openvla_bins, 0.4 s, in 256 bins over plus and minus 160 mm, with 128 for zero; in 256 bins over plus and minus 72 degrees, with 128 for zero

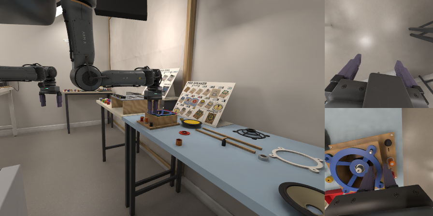R -57 22 859, -5 98 18, -83 6 -56, 25. L -720 -21 958, -4 98 18, 100 4 0, 94. Camera 1055, 4 -98 -18

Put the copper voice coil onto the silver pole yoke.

129 118 126 128 128 128 82 128 128 128 128 128 128 255
